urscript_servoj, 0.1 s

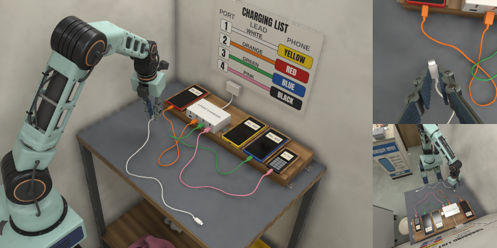R joints 20 27 37 106 -20 44 5, 534 95 956, 16 7 -98, 36 -93 -1, 15. Torso joints 326. Base. Camera -196 -740 1843, 56 52 -65, 69 -72 2
servoj([0.3492, 0.4630, 0.6453, 1.8460, -0.3514, 0.7698, 0.0912])
rq_move(228)
set_torso([0.326])
set_base([0.000, 0.000, 0.0000])

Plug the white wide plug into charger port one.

servoj([0.3129, 0.5121, 0.5669, 1.7818, -0.3689, 0.7720, 0.2101])
rq_move(255)
set_base([0.000, 0.000, 0.0004])
